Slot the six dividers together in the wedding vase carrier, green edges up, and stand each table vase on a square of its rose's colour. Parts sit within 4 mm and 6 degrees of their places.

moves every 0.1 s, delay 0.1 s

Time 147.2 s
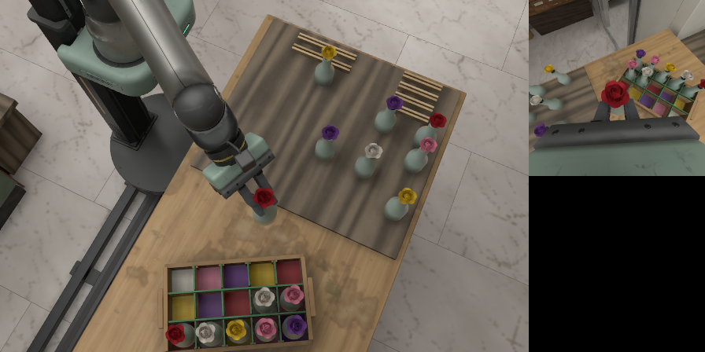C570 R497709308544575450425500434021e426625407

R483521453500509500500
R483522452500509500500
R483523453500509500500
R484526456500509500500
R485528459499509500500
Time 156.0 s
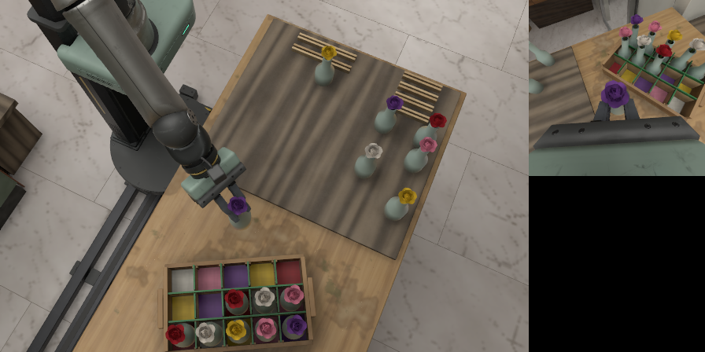C570 R484731311545575451426500433021e414629395

R480493448499515500500e528506493
R483494448500514500500e530509490
R482495449500514500500e528512486
R482499449500514501500e527516482
R484504452499514501500e526519480
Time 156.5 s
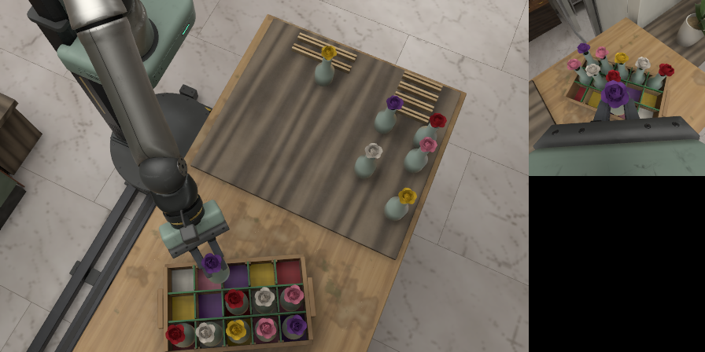C570 R473727283530575441410501455021e427633389

R489512467499510500500e519517482
R494517484499505500500
R497512494500502500500
R500504498500501500500
hold
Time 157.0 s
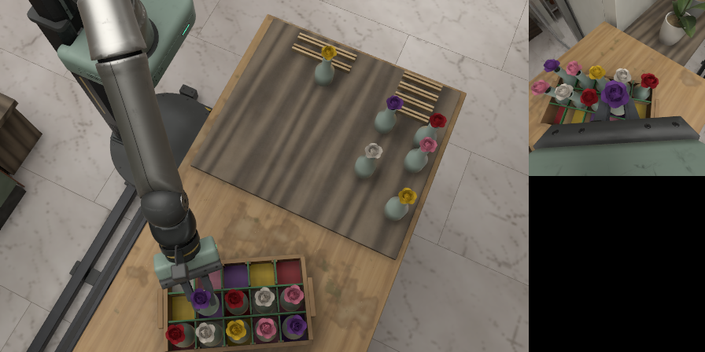C570 R469733270522574437406500467021e435641381

hold
R500503501
R500505502
R500510501
R500515500
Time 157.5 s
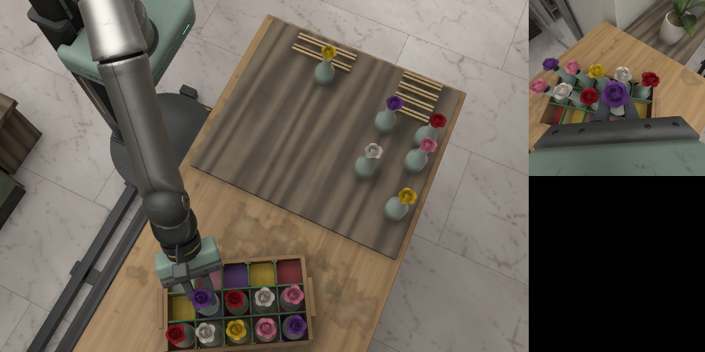C570 R469734270522574437406500467021e436641380

R500521500
R500524500
R500521501
R500516501
R501509500
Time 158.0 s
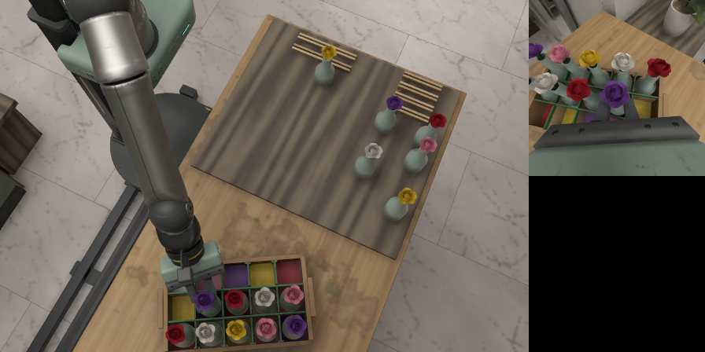C570 R469746270522574437405500467021e435645375

R500506500
hold
hold
R500501500
hold
R500501500500500500521
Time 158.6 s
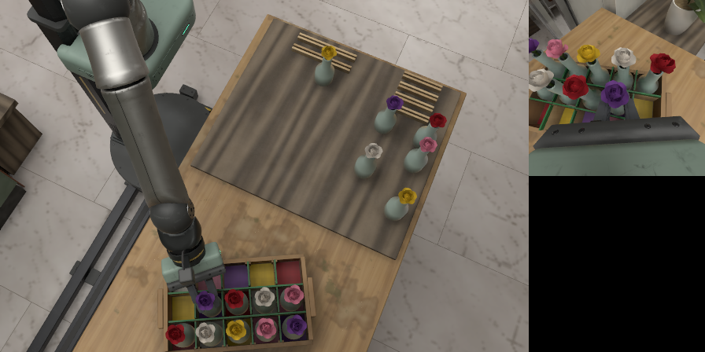C570 R469748270522574436406500467021e434646373

hold
hold
hold
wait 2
R497491508
R495481516
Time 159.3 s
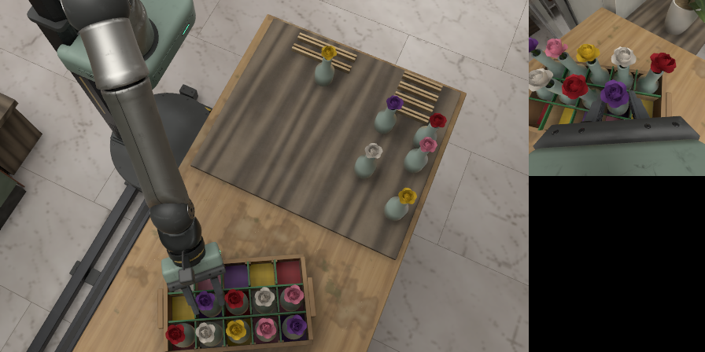C570 R469748270522574436405500467042e434646373

R496473524500498500500
R501471528500497501500
R512469531500496500500
R525470533501494500500
R533474531501493500500
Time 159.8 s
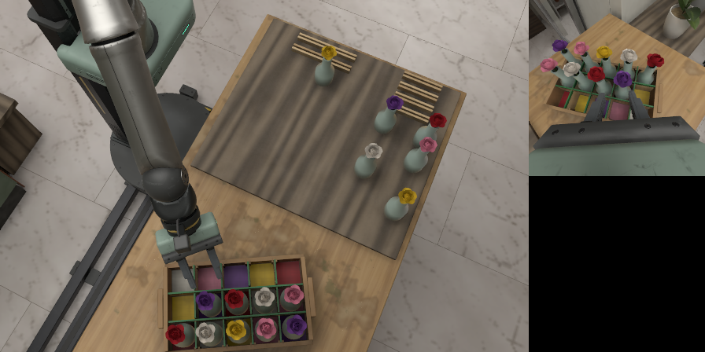C570 R470734284525574437407500463042e432635388

R539478529500493500500
R543481527500493500500
R546483526500493500500
R547486525500493500500
R547490526500492500500
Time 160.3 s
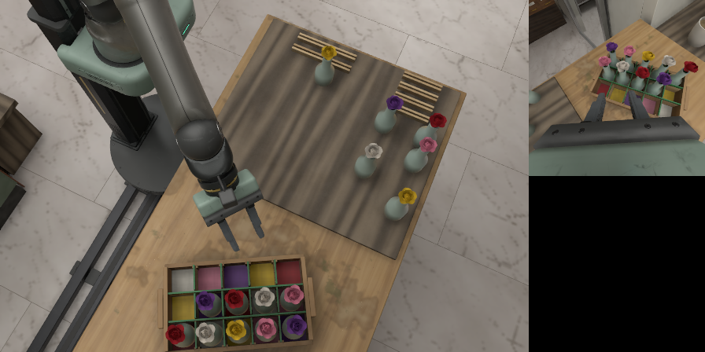C570 R492722299533574441413500451042e438630402

R547494526500492500500
R547497526500493500500
R548500526500493500500
R548503526500493500500
R548507526500493500500
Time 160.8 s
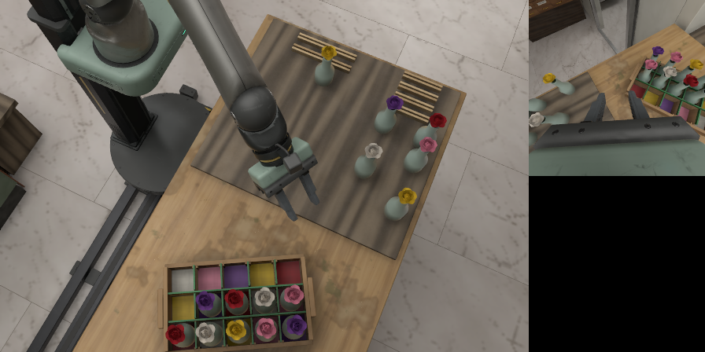C570 R519719314541574447421500439042e447631409

R548510526500493500500
R546512525500493500500
R546514524500492500500
R546516522500493500500
R545518519500494499500
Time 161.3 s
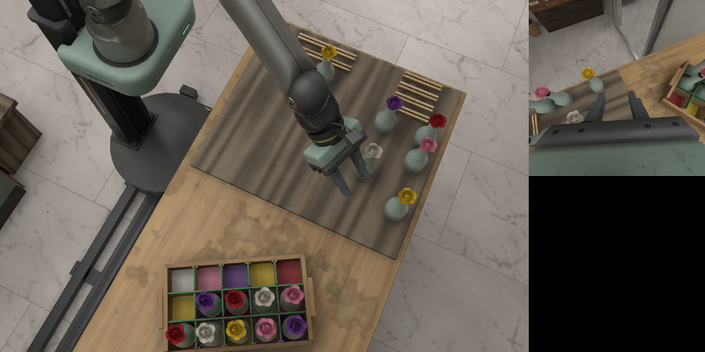C570 R545724328547574453430500429042e460638411

R536517512500495499500
R523514503500497500500
R511508499
hold
hold
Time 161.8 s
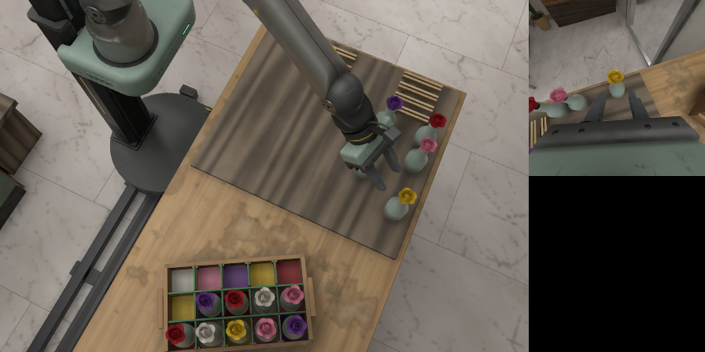C570 R561732332550574456435500424042e470646409

R499500500
R501502499
R508512493
R515523487501499500500
R518528484
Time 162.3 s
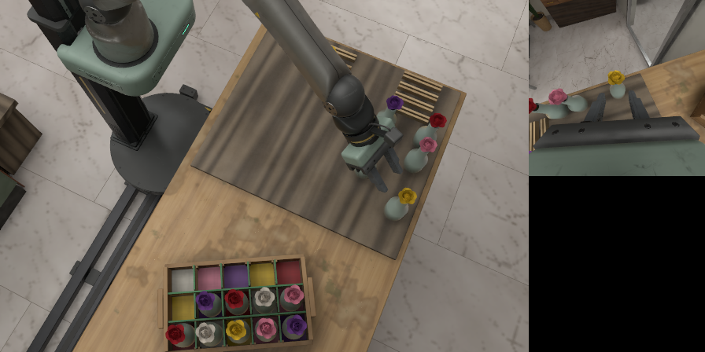C570 R563734331551574456435500424042e472648408

R517525485500500499500
R515522488
R512517490
R506509494
hold
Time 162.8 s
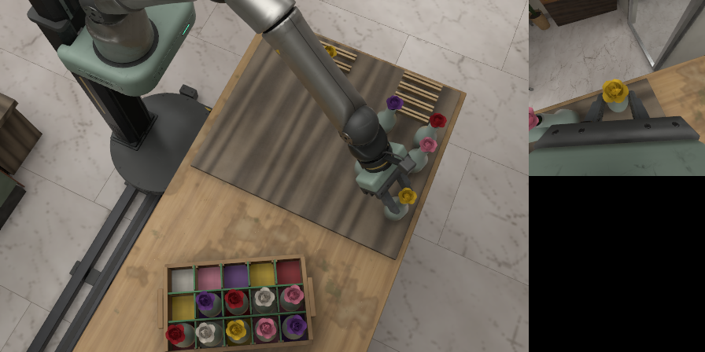C570 R571747324551574457435501424042e480661400

hold
hold
R501500500500500500460
R501500500500500500460
R500500500500500500470
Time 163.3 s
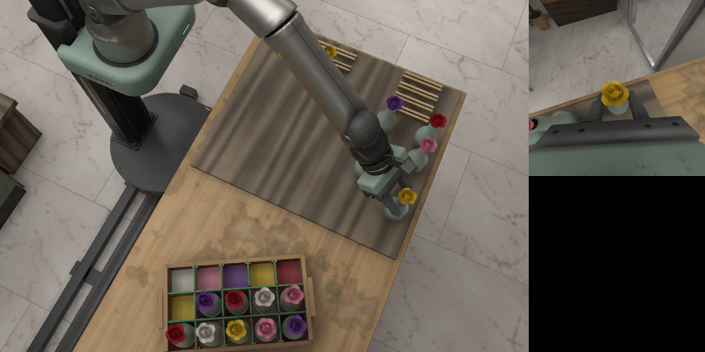C570 R572748323551574457435501424030e480661399

hold
hold
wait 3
R494489499500501500500
R486477499500502500500
R472471498500504500500
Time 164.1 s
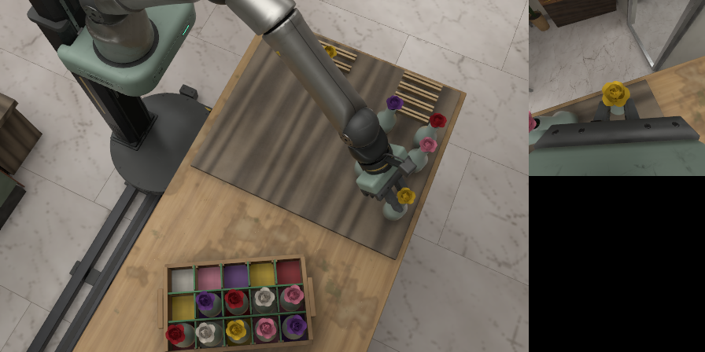C570 R570745323551574456435501424021e479660400

R460473495500506501500
R454474494500507501500
R453475494500507500500
R453476494500507500500
R452476494500507500500
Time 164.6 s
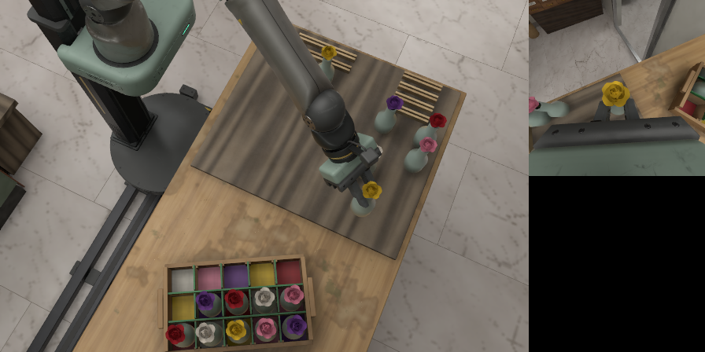C570 R547730321546574451427500432021e467644406

R452477494500507500500
R452477493500507500500
R452478491500507501500
R452479489500507501500
R452480486500507500500
